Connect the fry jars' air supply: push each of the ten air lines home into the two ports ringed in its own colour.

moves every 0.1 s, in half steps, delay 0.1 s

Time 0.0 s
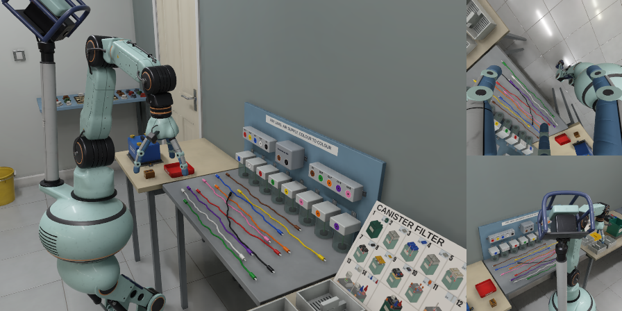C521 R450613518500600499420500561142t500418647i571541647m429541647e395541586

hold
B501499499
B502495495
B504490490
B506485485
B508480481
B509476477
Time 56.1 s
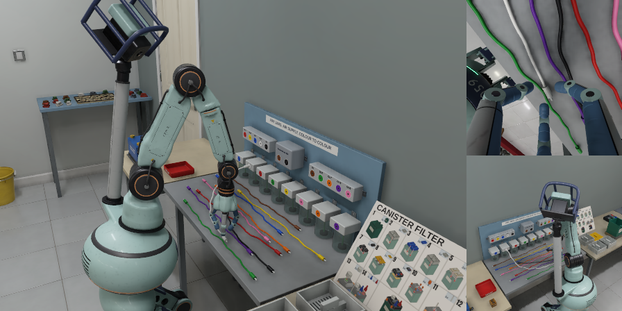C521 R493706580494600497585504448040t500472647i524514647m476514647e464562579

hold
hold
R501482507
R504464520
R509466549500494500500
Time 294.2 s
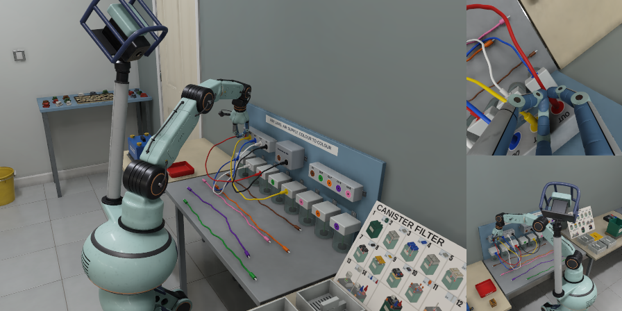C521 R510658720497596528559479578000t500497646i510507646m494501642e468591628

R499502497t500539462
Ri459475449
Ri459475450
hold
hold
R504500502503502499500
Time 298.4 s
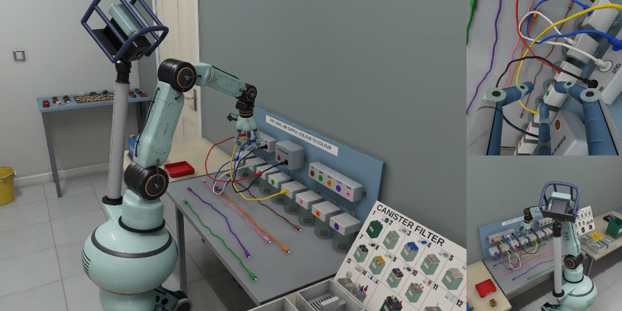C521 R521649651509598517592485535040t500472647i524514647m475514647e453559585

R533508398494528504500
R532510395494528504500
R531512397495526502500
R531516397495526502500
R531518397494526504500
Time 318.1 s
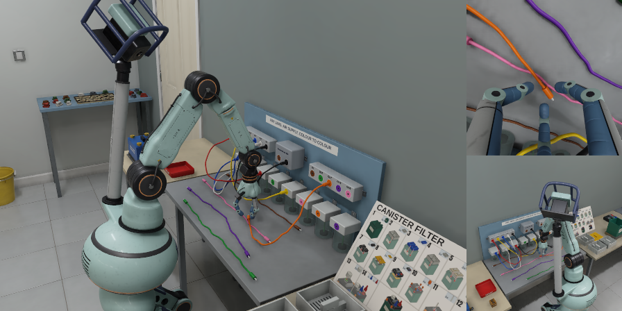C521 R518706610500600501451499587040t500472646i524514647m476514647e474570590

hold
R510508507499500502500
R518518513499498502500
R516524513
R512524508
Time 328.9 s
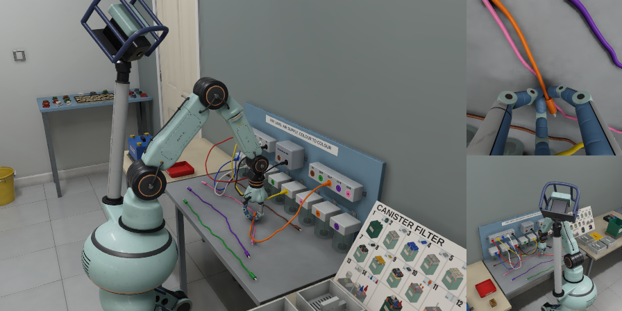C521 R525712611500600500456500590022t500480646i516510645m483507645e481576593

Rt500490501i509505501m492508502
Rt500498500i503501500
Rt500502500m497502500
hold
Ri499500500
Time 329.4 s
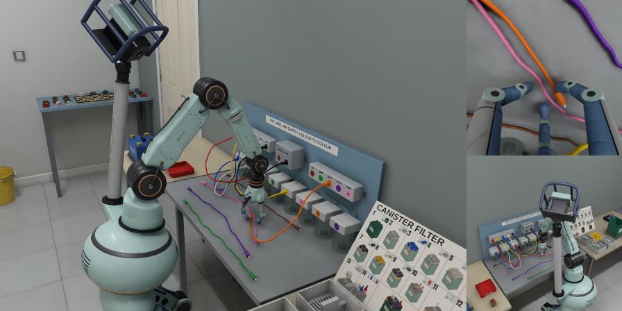C521 R525712611500600500456500590041t500472646i525514646m475515646e481576593

Rm499500500
hold
Rm500499500
hold
R499498502m501499501
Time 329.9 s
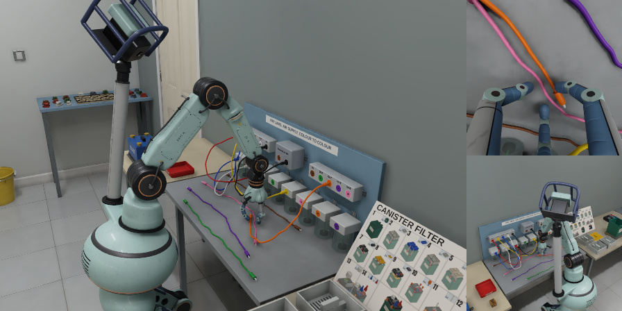C521 R525712611500600500456500590041t500472646i524514646m475515646e481576593

R497488501503496499500m501499501
R496474500503492499500
R495470497500492500500
R496476498500494500500m500499500
R498486499
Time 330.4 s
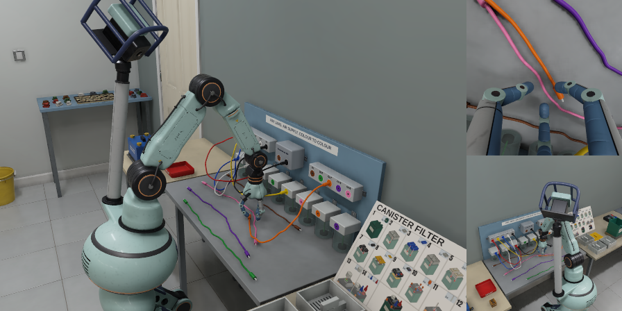C521 R524707611501600501451500587040t500472646i524514646m476514647e477573591

hold
R500498500499500502500
Rm500500499
hold
Rm500501499
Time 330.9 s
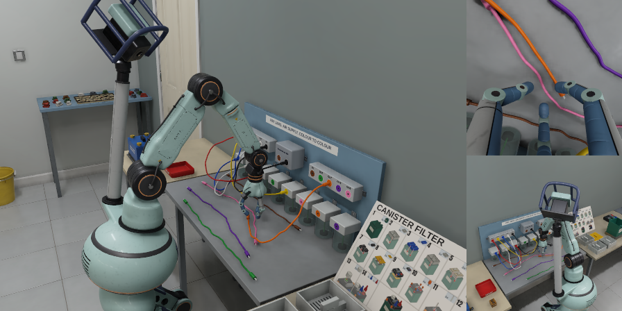C521 R524706610500600500451500587039t500472646i524514646m476513646e477572591

hold
Rm499501500
hold
hold
R500480500
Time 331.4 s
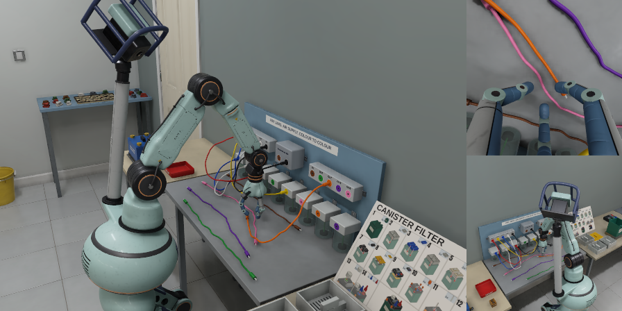C521 R524706610500600500451500587040t500472646i524514646m476514646e477572591

R500456500500502500500
R500438500500512500500m499500501
R500428500500522500500
R499422502500530500500
R499424502499534502500
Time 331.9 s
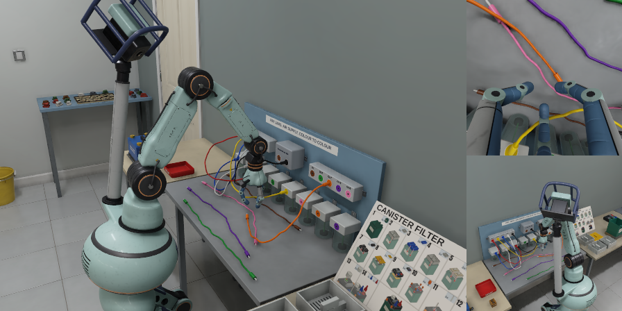C521 R524689610501600501464500593040t500472646i524514646m475514647e466565586

R502426501499536502500
R502426501501536503500m501500499
R500424500501536503500
R500422500499536502500m501500500
R505426498499536502500
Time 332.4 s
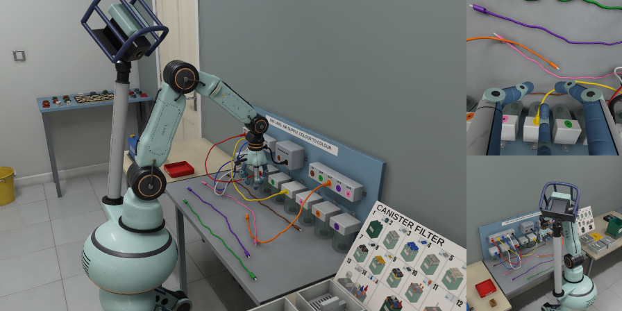C521 R524668610500600501498499600040t500472646i524514646m476514646e455559581

R513436496500536500500
R531474487499536502500
R547516479499536502500
R552546477499536502500
R547556477500536500500
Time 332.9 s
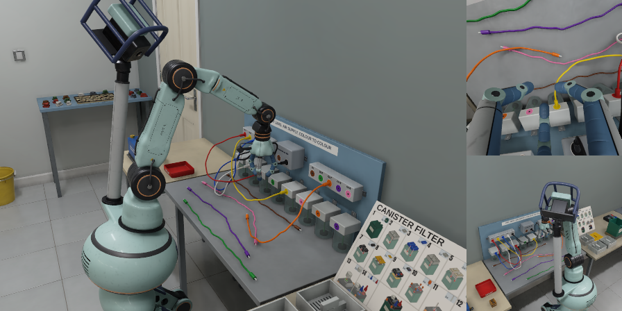C521 R533664606500600500532500595040t500472646i524514646m476514647e460561581

R545560478498536499500
R544558479498536499500
R544558479500536500500
R545558478500536500500
R542558479498536499500
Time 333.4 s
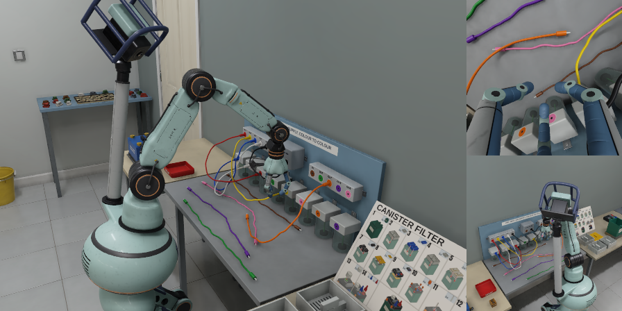C521 R545680601500600500562500578040t500472646i524514646m476514647e475569584

R544560479498536499500
R544560484501536498500
R544560488501534498500
R545562496500526500500
R543562504500518500500
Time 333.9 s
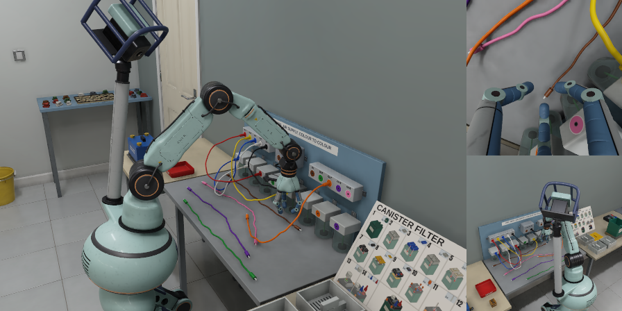C521 R557697597500600500584500555040t500472646i524514646m476514647e490581585

R534554508
R522538509
R513518506
hold
hold
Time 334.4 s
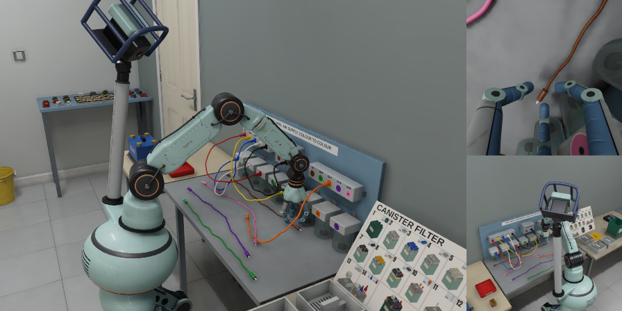C521 R563706599500600500586500551040t500472646i524514646m476514647e496589586

hold
hold
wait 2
R499502502504500500500
R497504505512500499500
R496506507519498498500
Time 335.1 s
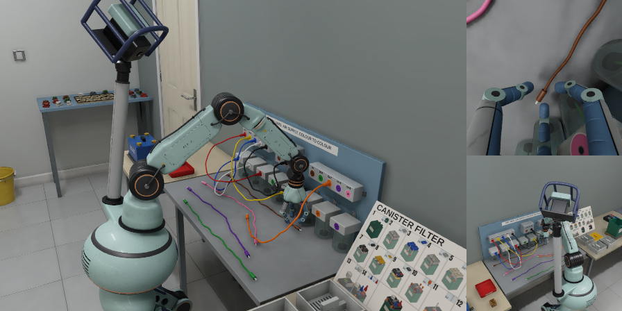C521 R563706599500600504586497551040t500472646i524514646m476514647e496588585

R496506507521498497500
R499506506521498499500
R499506506521498499500
R497508505519498498500
R498510504516498499500
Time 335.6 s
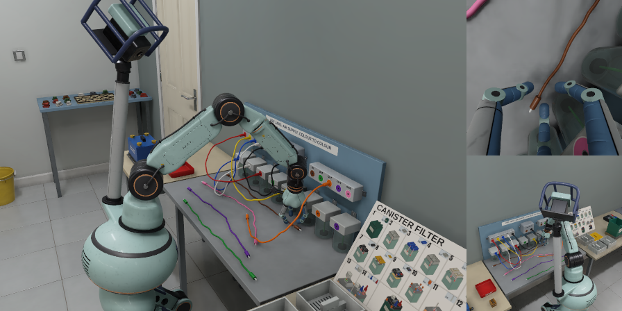C521 R562708602501597523584486552040t500472646i524514646m476514647e497588581

R498510504513498500500
R499510502509500500500
R499512502
R500512500
R500512500
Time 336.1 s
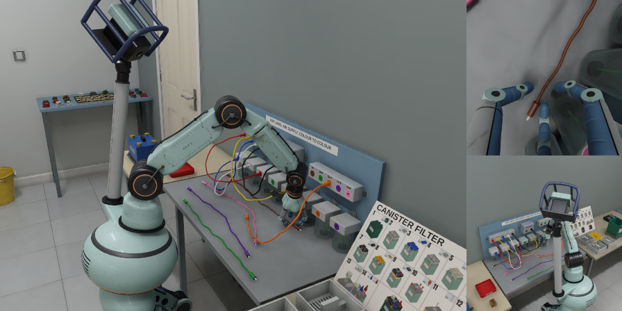C521 R562711602501596530584483551040t500472646i524514646m476514647e499590580

R500510500
R500510500
R500500500
Rt500499501
hold
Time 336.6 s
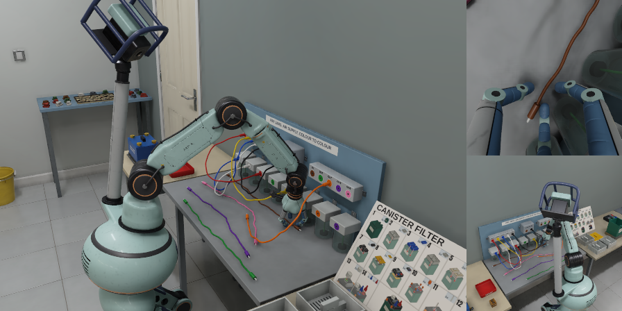C521 R562712602501596529584483551039t500472646i524514646m476514647e499591580

R500500500
hold
hold
R493500496
R486500493t500499501
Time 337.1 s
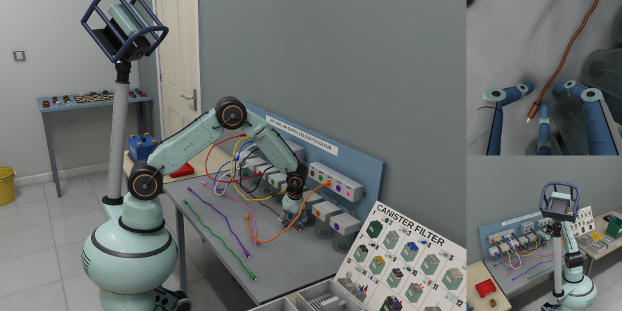C521 R561712602501596530584483551039t500473646i524514646m476514647e499590580

R480500490
R480500490
R480502490t500498500
R484500492
R493486496
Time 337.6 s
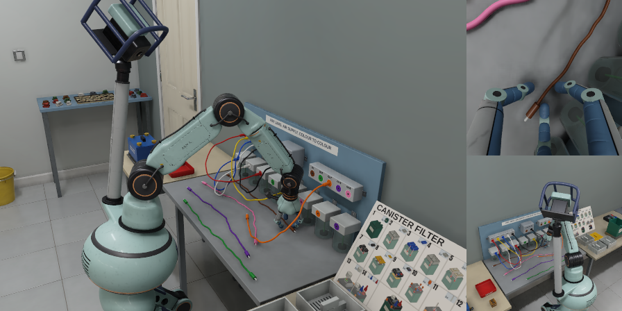C521 R556712599501596530584483551040t500472647i524514646m476514647e497587579

R501474498497500501500t500499500
R506478496488504501500t500501500
R507490495480508504500
R508494493473510504500
R508494493471510504500
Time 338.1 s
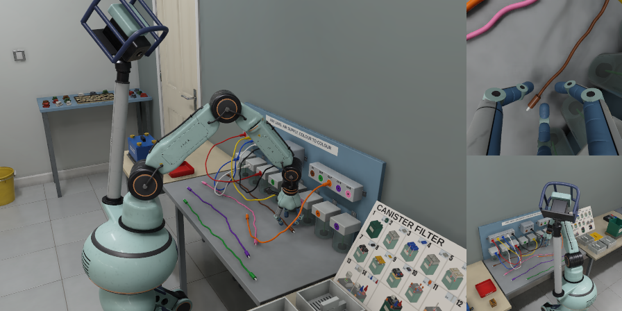C521 R557707598501599517587491549040t500472647i524514646m476514647e494585581

R508494493474510503500
R508496493477508502500
R504498496484504501500
hold
hold
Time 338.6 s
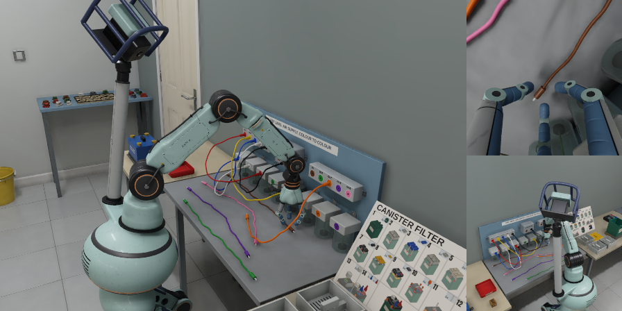C521 R559706596500600500590500544040t500472647i524514646m476514647e494586585

R500500500
R500500500500502500500t500505500i497498500m505497500
R502504501500504500500
R504508502500506500500t500505500i496498501
R505510503502506501500t500501499i499499500m502499499
R505510503502508501500t500507497i492495496m509494496
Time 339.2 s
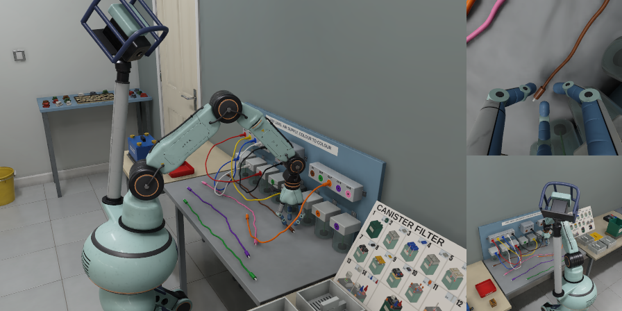C521 R559707596500600500591500541030t500477647i521512647m481512647e495587585

R504510502500508500500t500501500i498499500m500499500
R502510501500506500500t500499501m498501501
R502512501500504500500
R502512501
R500512500500502500500
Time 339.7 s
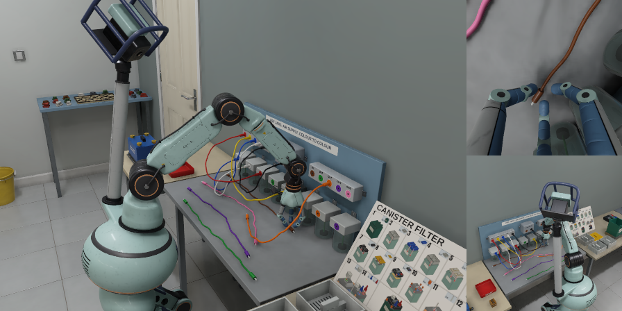C521 R560710596500600500593500536027t500478646i519511647m481511646e497589586

R500510500
R500512500
R500512500
R500510500
R500500500
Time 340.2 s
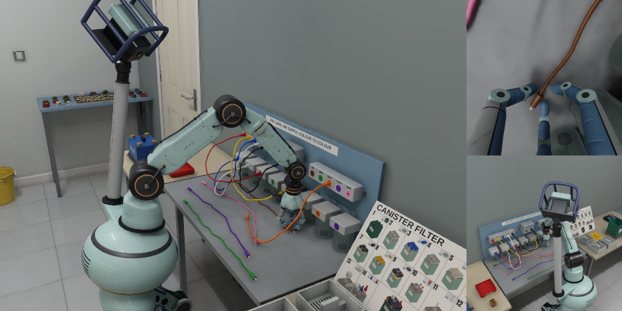C521 R560713596500600500593500536027t500478646i519511647m481510646e498591586

hold
hold
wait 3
Rt500505500i496497500m504498500
hold
R500502500t500505500i495497500m504498500
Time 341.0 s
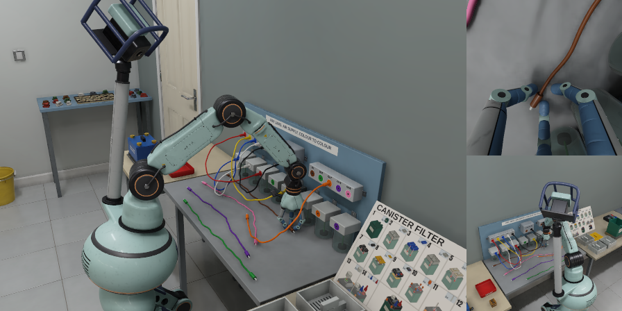C521 R560713596500600500593500536021t500482647i516509647m483510647e498591586

R499502502500498500500t500505500i495497500m504498500
Rt500505500i495497500m504498500
R498502499500500500500t500500499i495497500m500499500
Rt500499500i495497500m499500500
Ri495497500
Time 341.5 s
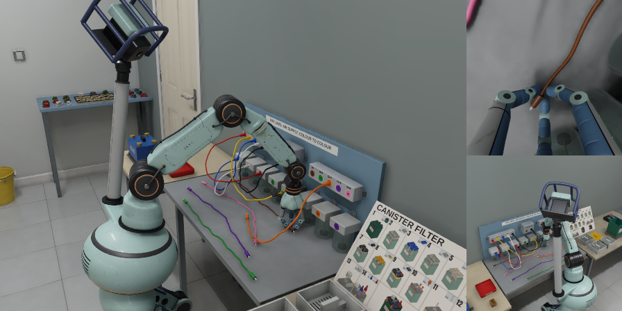C521 R560713596500600500593500536013t500484647i509505647m486509647e498590586

Ri495497500
Ri495497500
Ri495497500
Ri495497500
Rt500510495i488493492m511493494
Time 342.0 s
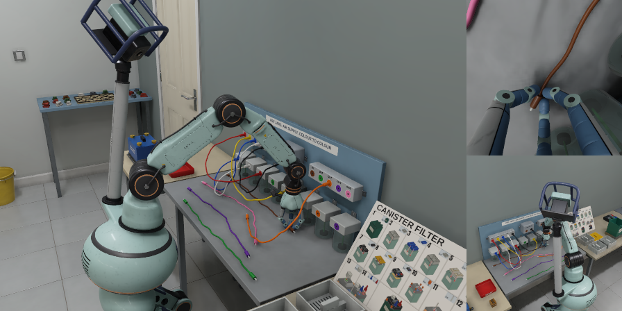C521 R560713597500600500593500536009t500483647i504502648m485509647e498590586

Rt500527484i470483472m531482477
Rt500539470i460477447m541476456
Rt500541466i458475439m538477455
Rm535479458
Ri458475440m535479458
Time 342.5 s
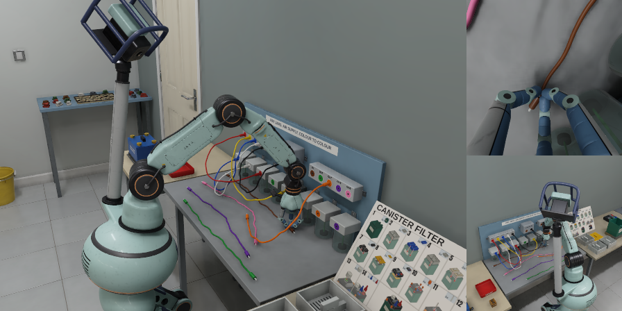C521 R560713596500600500593500536000t500487646i503502647m495504641e498590586

hold
R500500500
R495490497
R489476495t500538469i459476444m534480462
R485462490t500534475i462477454m530482470
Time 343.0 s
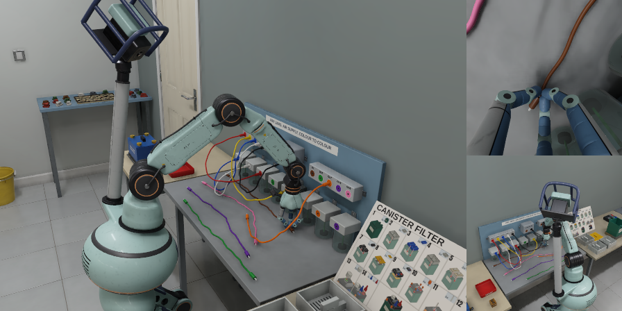C521 R559710596500600500593500536000t500487646i503502647m495504641e496588585

R481454488t500529480i466480463m525485477
R484460492t500524485i471483472m520488484
R489472495t500521488i475485477m516490488
R496486496
hold
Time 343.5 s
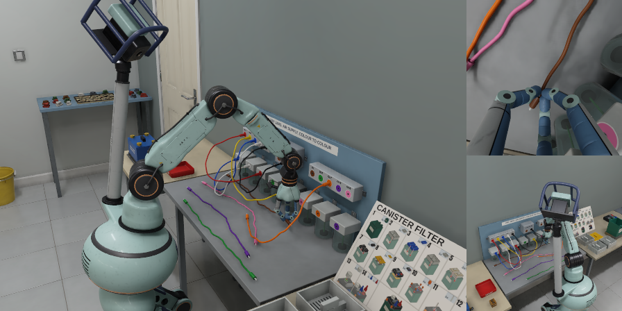C521 R556702594500600500593500536000t500486646i503502647m495504642e491582584

R500500500
hold
hold
hold
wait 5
R494512499
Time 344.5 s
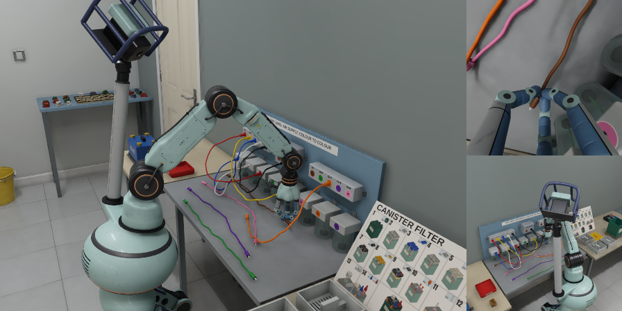C521 R556702594500600500593500536000t500486646i503502647m495504642e491582584

R489526499
R487534498
R487534498
R492532498
R496528500
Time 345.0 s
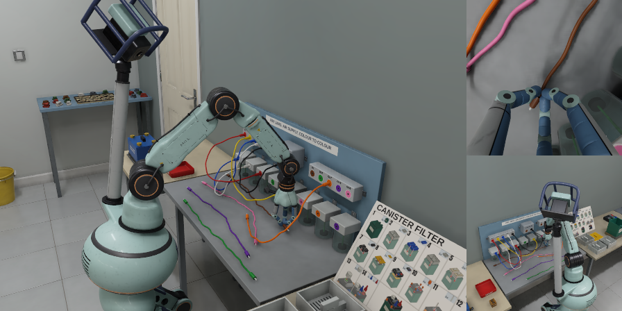C521 R553708593500600500593500536000t500486646i503502647m495504642e492584584

R498516499
hold
R500500500
hold
Rt500521488i475485478m516490488
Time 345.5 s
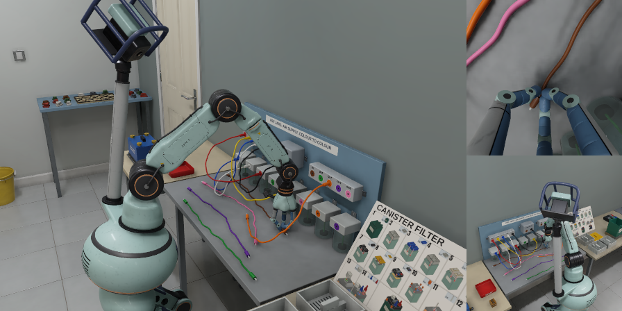C521 R552712593500600500593500536000t500486646i503502647m495504642e494585584

Rt500513492i485491486m509494494
R503500499t500498498i505502496m493503501
Rt500487500i519511499m483509504
Rt500486501i522512501m483509505
hold
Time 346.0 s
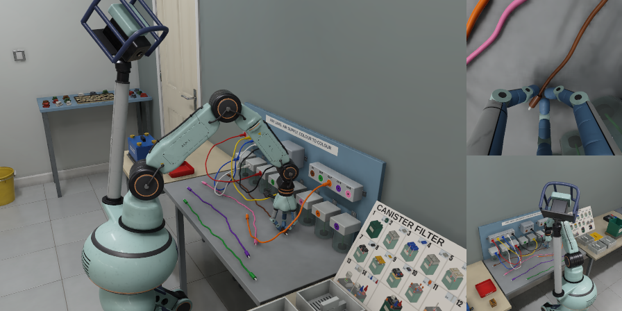C521 R553712593500600500593500536027t500476646i517510645m482511645e494586584

R500496500i508504501
R500480500t500499500
R498462499
R496448500m499500500
R495442502
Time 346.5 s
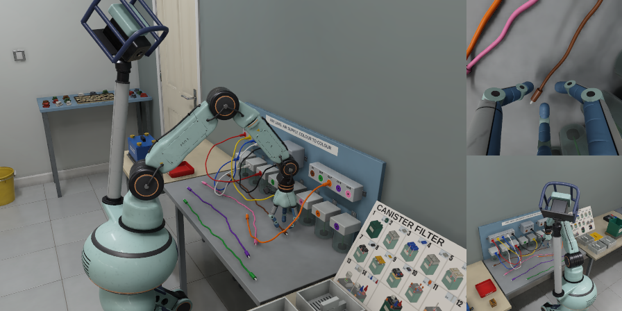C521 R552705593500600500593500536040t500472646i524514646m476514647e490581584

R491442504
R487442504
R485444504
R487444504
R486444506
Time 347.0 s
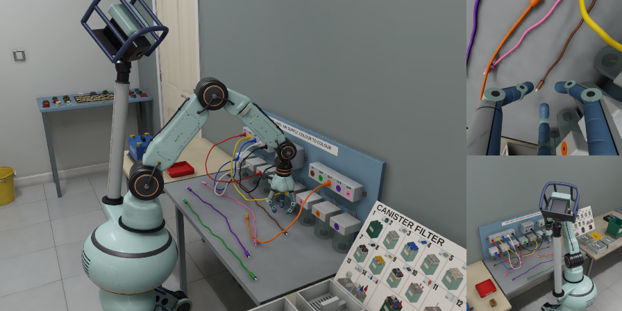C521 R549689594500600500593500536040t500472646i524514646m476514647e481573582

R484444505
R487450504
R489460504
R495478502
hold
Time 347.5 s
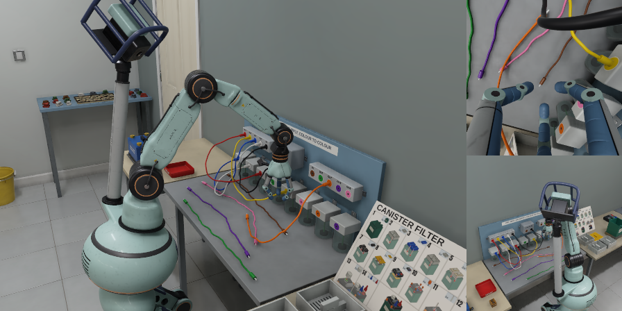C521 R546677595500600500593500536040t500472646i524514646m476514647e473568581

hold
hold
hold
R500478500
R500456500500498500500
R498448499500486500500
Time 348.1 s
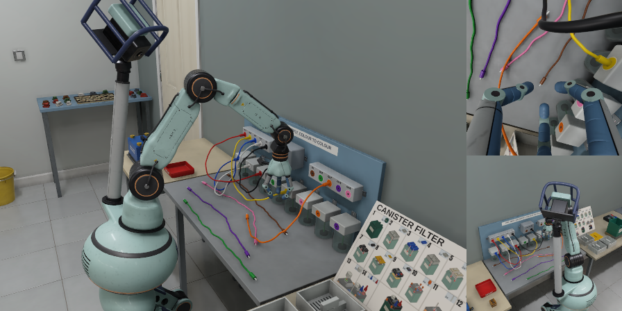C521 R546674595500600500593500536040t500472646i524514646m476514647e471566581

R496452500500474500500
R489460504500468500500
R479468505500464500500
R470490505500464500500
R466510505500462500500
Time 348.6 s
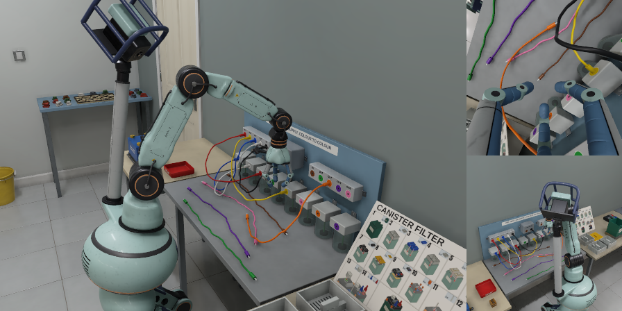C521 R543663596500600500580500560040t500472646i524514646m476514647e465563580

R466522505500462500500
R468526506500464500500
R469528504500464500500
R469530504500462500500
R470530505500462500500
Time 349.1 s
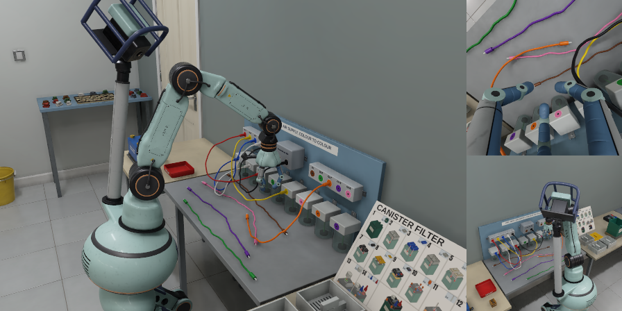C521 R533669597500600500554500584040t500472646i524514646m476514647e461561580

R470530505500464500500
R469528504502464501500
R469528504502462501500
R471528504500464500500
R470530505500464500500
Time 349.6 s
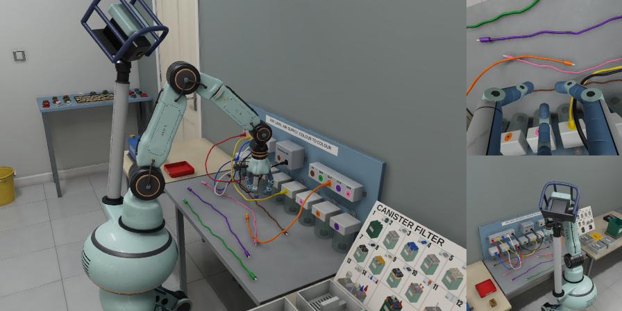C521 R525678598500600501521499598040t500472646i524514646m476514647e459560580

R470528505500462500500
R469528504500462500500
R470528505500464500500
R470530505500464500500
R471530504500464500500
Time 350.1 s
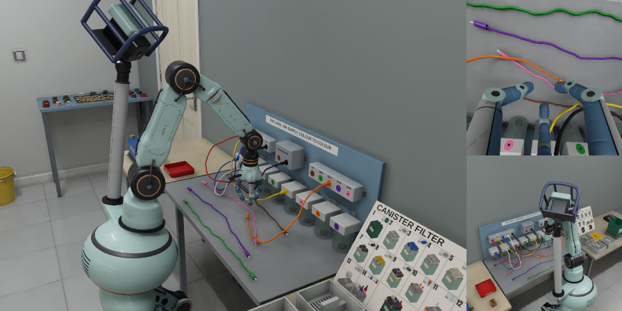C521 R517686600500600500485500599040t500472646i524514646m476514647e459561581

R471528504500464500500
R471530504500462500500
R473534504500464500500
R479552507500474500500
R488564514500484500500
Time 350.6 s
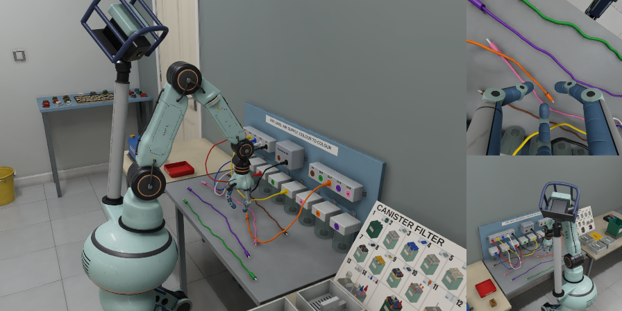C521 R509695601500600500453500588040t500472646i524514646m476514647e463562584

R518554531
R547536548
R553518547
R538508532
R517502515
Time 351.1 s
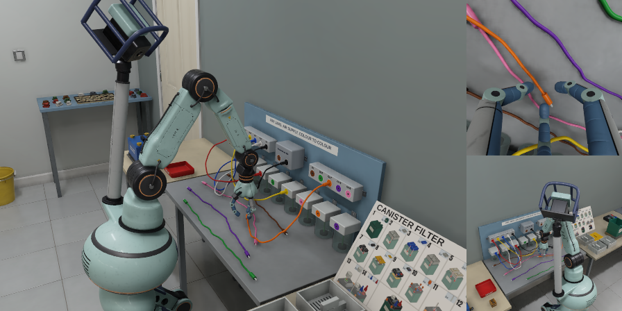C521 R517706611500600500448500586040t500472646i524514646m476514647e474571591

hold
hold
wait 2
R502502501t500505500i496498500m505497500
R502506501
R502510501t500505500i496498500
